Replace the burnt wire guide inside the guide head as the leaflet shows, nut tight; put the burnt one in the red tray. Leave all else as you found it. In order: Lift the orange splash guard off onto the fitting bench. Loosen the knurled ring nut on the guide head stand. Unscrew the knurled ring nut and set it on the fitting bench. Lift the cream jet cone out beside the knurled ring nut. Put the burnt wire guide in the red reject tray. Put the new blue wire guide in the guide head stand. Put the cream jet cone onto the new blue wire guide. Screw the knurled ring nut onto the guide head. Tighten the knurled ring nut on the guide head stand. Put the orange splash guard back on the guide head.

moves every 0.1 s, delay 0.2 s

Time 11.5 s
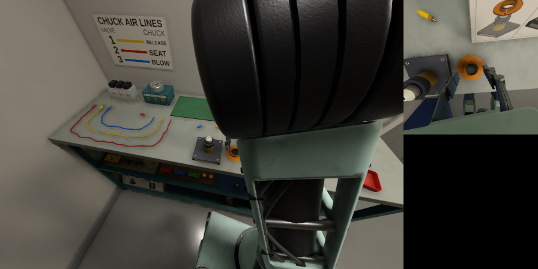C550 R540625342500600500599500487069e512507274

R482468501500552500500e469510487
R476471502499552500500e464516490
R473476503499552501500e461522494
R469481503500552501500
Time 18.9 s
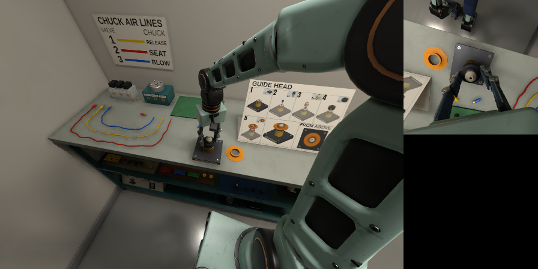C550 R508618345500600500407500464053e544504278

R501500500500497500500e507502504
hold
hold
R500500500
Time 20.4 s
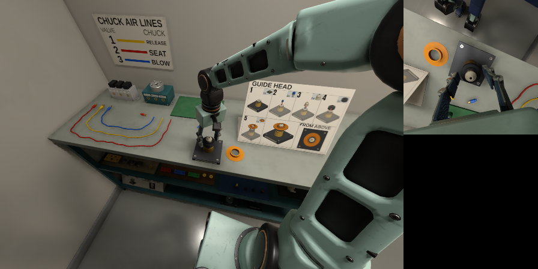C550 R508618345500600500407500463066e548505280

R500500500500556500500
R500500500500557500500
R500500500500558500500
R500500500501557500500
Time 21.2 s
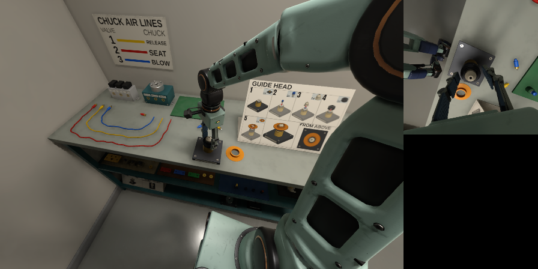C550 R508618345500600500475500597066e541503277

R500499500500557500500
R500500500500557500500
R500500500500557501500
R500500500500557501500
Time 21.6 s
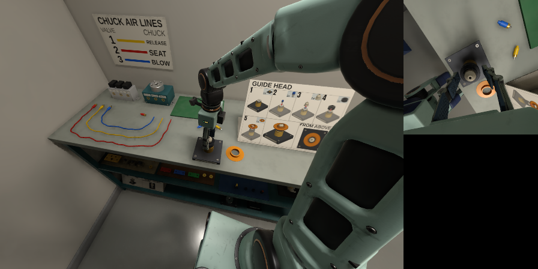C550 R509618345500600500550500587066e539503276

R500500500500557500500
R500500500500558500500
R500500500500558500500
R500500500500557501500
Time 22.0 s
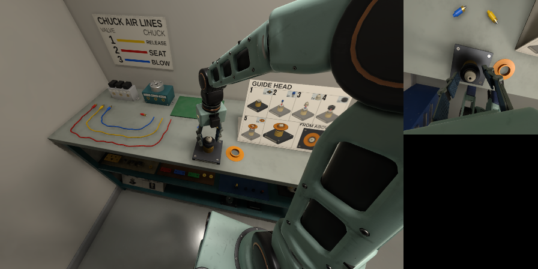C550 R508618345500600500598500518066e537503275

R500500500500557501500
R500500500500557500500
R500500500500557500500
R500500500500557500500
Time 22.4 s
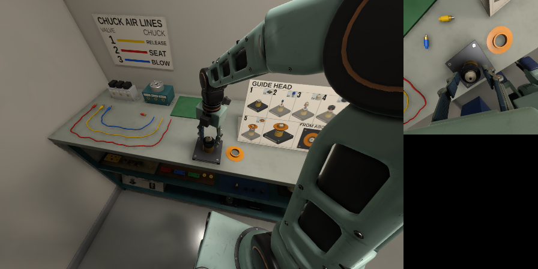C550 R509618345500600500577500437066e535503274

R500500500500558500500
R500500500500558500500
R500500500500558500500
R500500500501558500500
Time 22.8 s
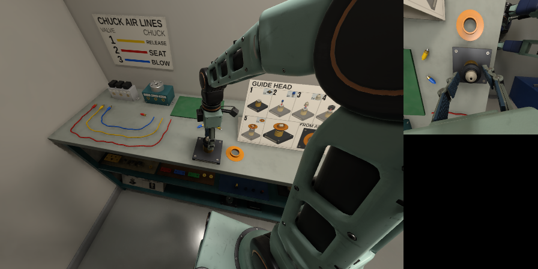C550 R509618345500600500502500400066e533503274

R500500500501558500500
R500500500500548501500
R500500500500528501500
R500500500500516500500
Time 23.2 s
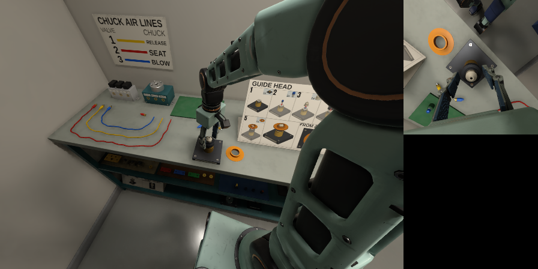C550 R509618345500600500425500433066e531503273

R500500500500512500500
R500500500500511500500
R500501500500511500500e489501497
R500501500500511500500e479501495
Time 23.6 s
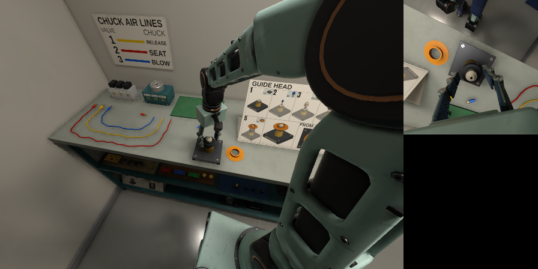C550 R509618345500600500411500455066e531503273

R499501499500511500500e475502494
R500500500500512500500e473504493
R500499500500511500473e474505493
R500499500500508500500
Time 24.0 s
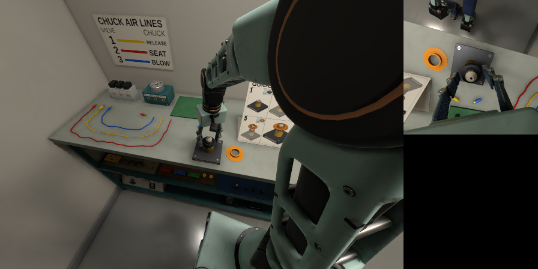C550 R508619345499600500404499471066e523503271

hold
hold
hold
hold
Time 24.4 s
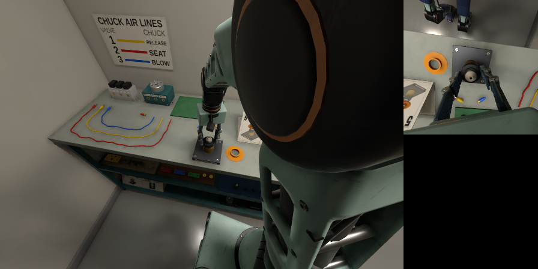C550 R508618345499600500402499481053e517504269

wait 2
R501500501500476499500
R501500501500451499500
R501500501500443499500
R501500501501443499500
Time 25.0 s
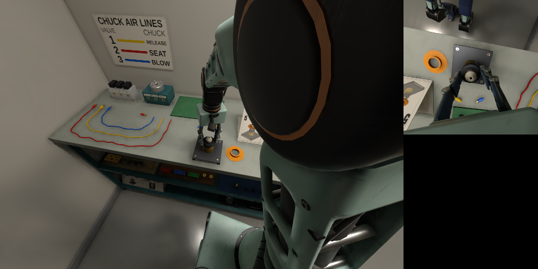C550 R508618345499600500406499467053e518504269

R501500501501442499500
R501500501501442500500
R501500501501442500500e504499500
R501500501501443499500
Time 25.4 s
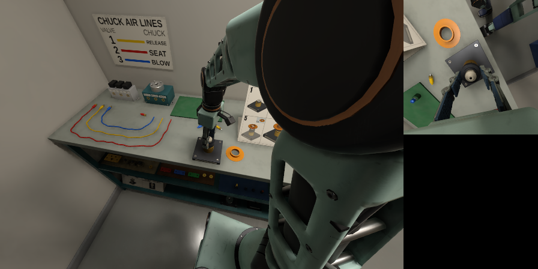C550 R508618345499600499464499407053e522504271

R501500500501443499500
R501500501501442500500
R501500501501442500500
R501500501501442500500
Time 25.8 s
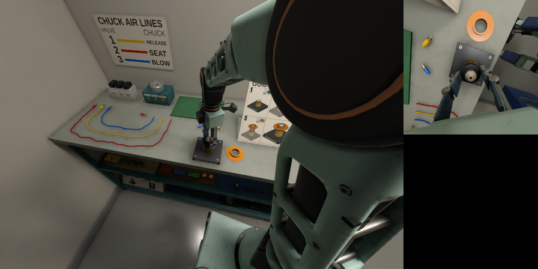C550 R508618345500600499548499412053e524503271

R501500501501442500500
R501500500501442500500
R501500500500443500500
R501500501500442500500
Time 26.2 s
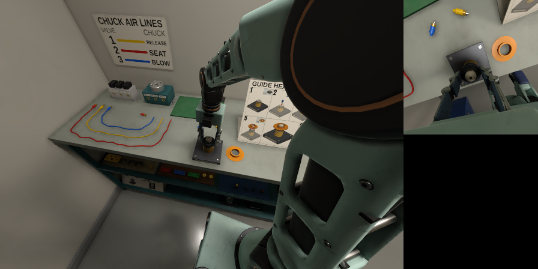C550 R508618345500600499598500481053e527503272

R501500501500442500500
R500500500500442500500
R500500500500443500500
R500500500500442499500
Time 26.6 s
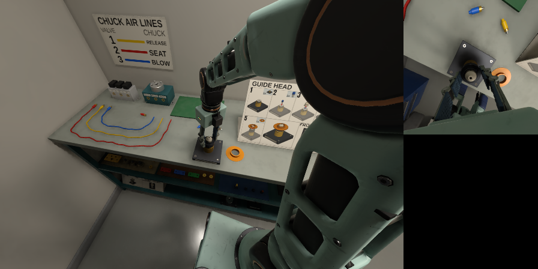C550 R508618345500600500577500563053e529503273

R500500500500443499500e501500500
R500500500501443500500
R500500500501443500500
R500500500501442500500
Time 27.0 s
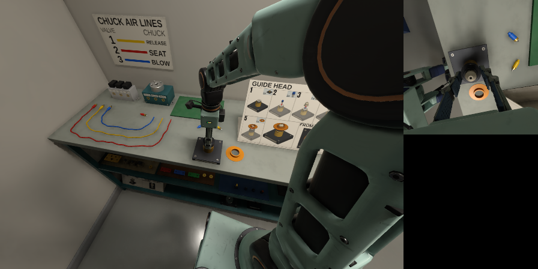C550 R508618345500600500491500600053e531503273

R500500500501442499500
R500500500501443500500
R500500500500443500500
R500500500500445500500
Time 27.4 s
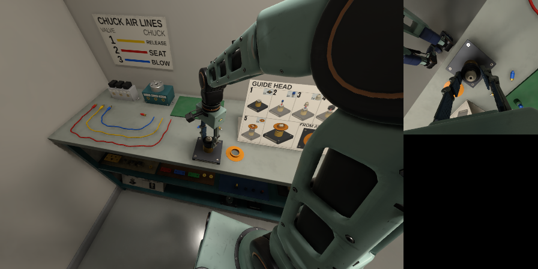C550 R508618345500600500425500566053e532503273

R500500500500461500500
R500500500500478500500
R500500500500487500500
R500500500500488500500
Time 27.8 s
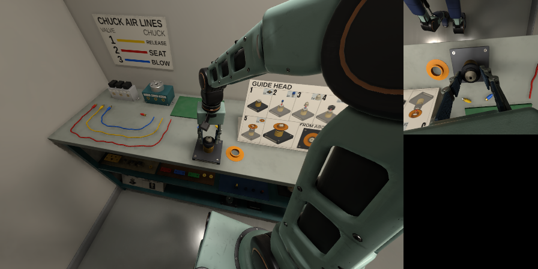C550 R508618345500600500400500497053e534503274

R500500500500488500500e505501502
R500501500500488499500e514501506
R500501500500488499500e522502510
R500501500500488500500e526504511
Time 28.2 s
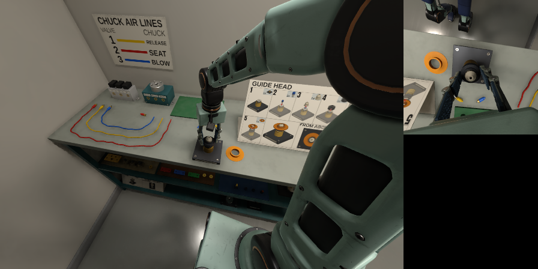C550 R508618345500600500403500475053e537503275

R500501500500488500500e526506512
R500501500500491500500e521505510
hold
R500500500500499500500
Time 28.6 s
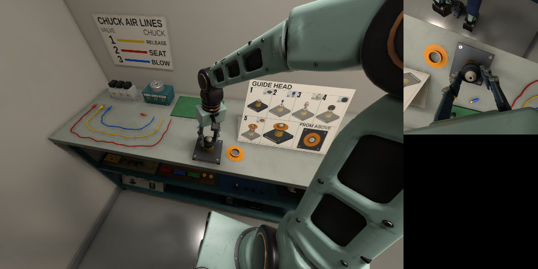C550 R508617345500600500408500460052e546504278

hold
hold
R500500500500500500513
hold
hold
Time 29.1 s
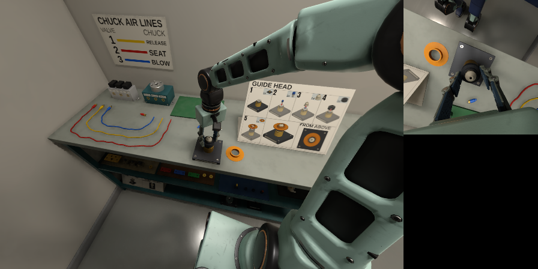C550 R508618345500600500410500456052e548505279

hold
R500500500500513500500
R500500500500536500500
R500500500500552500500
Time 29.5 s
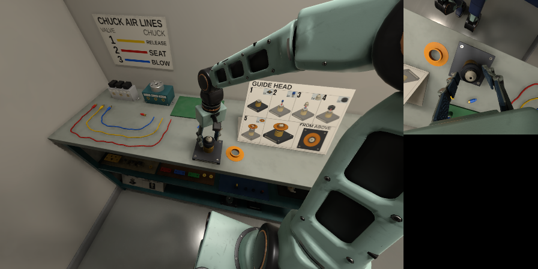C550 R508618345500600500410500456066e548505279

R500500500500557500500
R500500501500558501500
R500500501500557501500
R500500500500557500500
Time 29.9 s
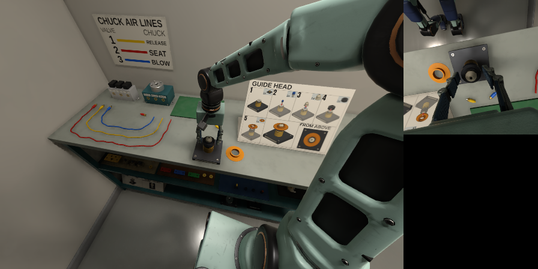C550 R508618345500600500406500533066e544504278

R500500500500557500500
R500500500500558500500
R500500500500557500500
R500500500500558500500
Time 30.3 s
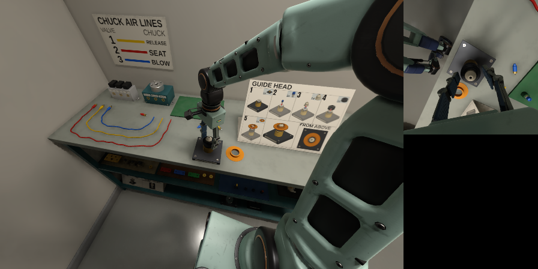C550 R508618345500600500455500589066e542503277

R500500500500558500500
R500500500500558500500
R500500500500557500500
R500500500500558500500
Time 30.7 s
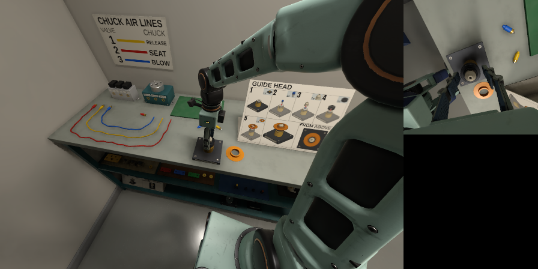C550 R508618345500600500549500587066e539503276

R500500500500557500500
R500500500501557501500
R500500500501557501500
R500500500500557500500
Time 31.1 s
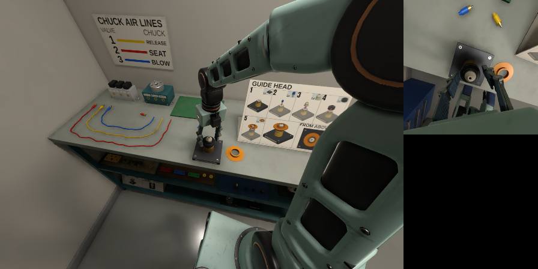C550 R508618345500600499596500529066e537503275

R500500500500557500500
R500500500500558501500
R500499500500558501500
R500500500500558500500
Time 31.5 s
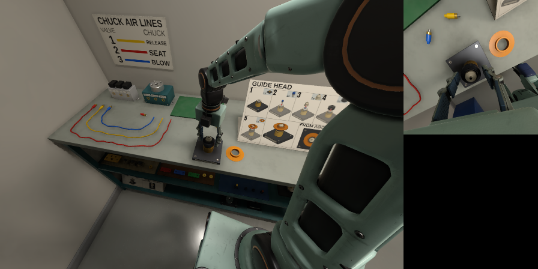C550 R509618345500600500578500437066e535503274

R500500500500557500500
R500500500500557501500
R500500500500557501500
R500500500500557500500
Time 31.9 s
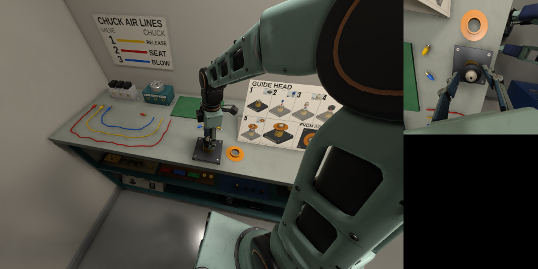C550 R509618345500600500512500401066e533503274

R500500500500557500500
R500500500500548500500
R500500500500529500500
R500500500500516500500
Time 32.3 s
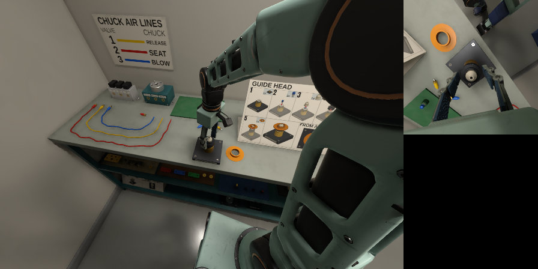C550 R509618346500600500432500426066e532503273

R500500500500512500500
R500500500500511500500
R500500500500511500500e490501497
R500501499500511500500e480501494
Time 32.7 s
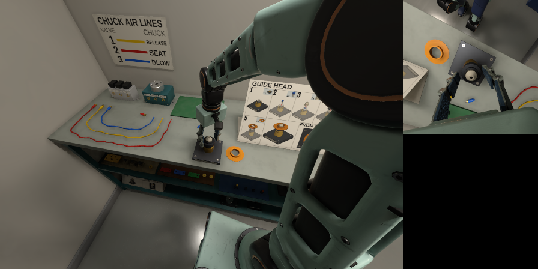C550 R508618345500600500412500453066e531503273

R499501499500511500500e475502493
R500500500500512500500e473504493
R501500500500512500473e474505493
R500499501500508500500
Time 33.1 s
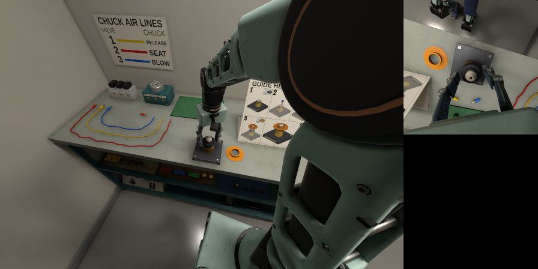C550 R508618345500600500404500471066e521504270

Re492502498
hold
hold
hold
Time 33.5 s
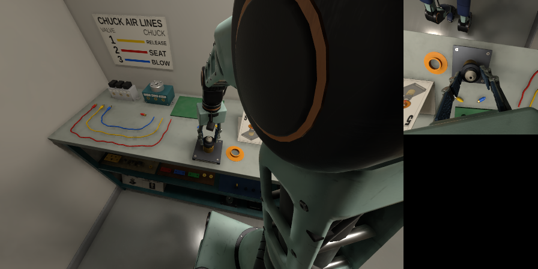C550 R508617345499600500402499481053e516504269

R501500500500476499500
R501500500500452499500
R501500500501442499500
R501500500501442500500
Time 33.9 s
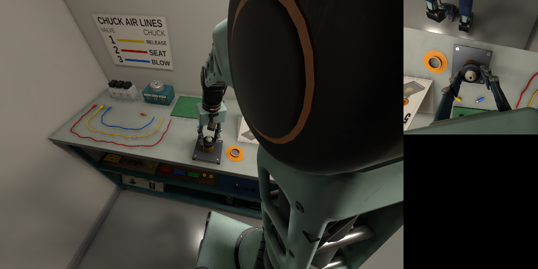C550 R508617345500600500410499457053e518504269

R501500500501443499500
R501500500501443499500
R501500500501442499500
R501500500501442500500
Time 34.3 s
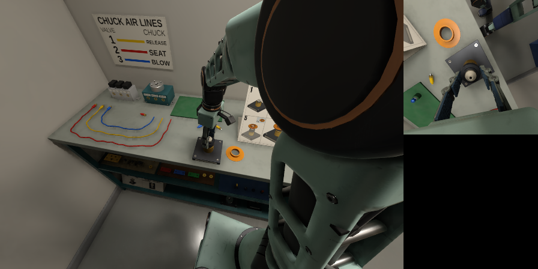C550 R508617345499600500464499407053e521503270

R501500500501443500500
R501500500501443500500
R501500501501442500500
R501500501501443500500
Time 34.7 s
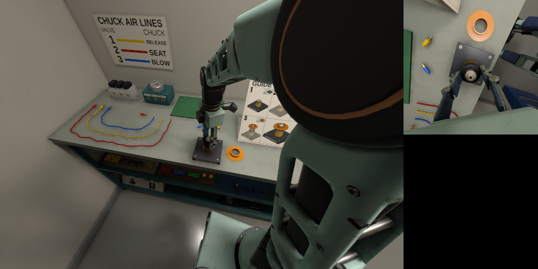C550 R508617345500600499548499412053e524503271

R501500501501442500500
R501500501500442500500e502499500
R501500501500442500500
R501500501500444500500
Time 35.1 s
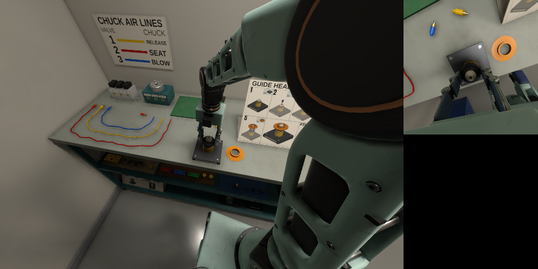C550 R508617345500600500600500492053e527503272

R501500500500442500500
R500500500500442500500
R500500500500442500500
R500500500500442500500
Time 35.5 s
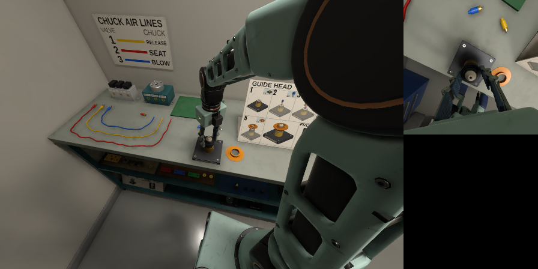C550 R508617345500600500578500563053e529503272

R500500500501442500500
R500500500501443500500
R500499500501443499500
R500498500501443499500
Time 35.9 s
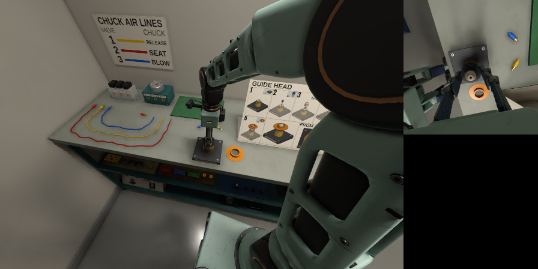C550 R508617345500600500502500600053e531503273

R500497500500443500500
R500496500500442500500
R500495499500442500500e501499498
R500495499500446500500
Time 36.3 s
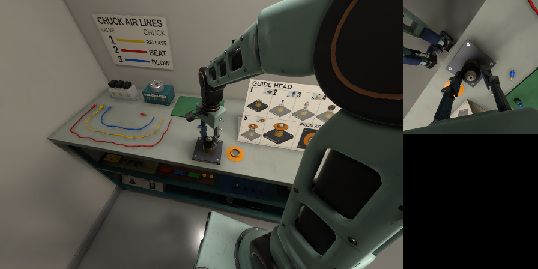C550 R508617345500600500418500558053e533502273

R500495499500461500500
R500497500500478500500
R500500500500487500500
R500500500500489500500
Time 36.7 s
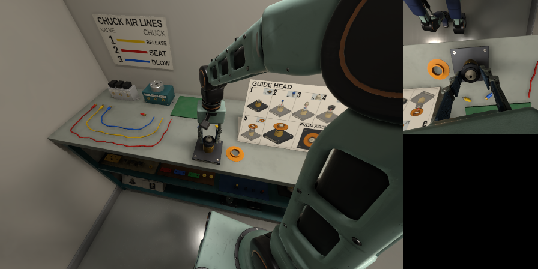C550 R508616345500600500400500497053e533502273

R500500500500489500500e507500502
R500501500500489500500e515501506
R501500500500489500500e522502508
R500500500500489500500e525503509
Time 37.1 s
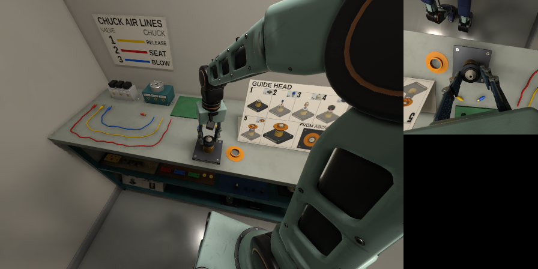C550 R508616345500600500403500476053e537502274

R500500500500489500500e526504511
R500499500500489500500e524505510
hold
R500499499500498500500
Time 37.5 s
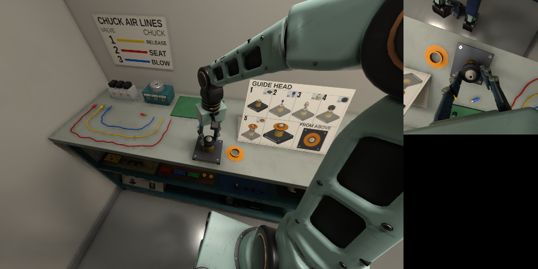C550 R508616345500600500408500460053e548504278

hold
hold
R500495500500523501500
R500488500500546501500
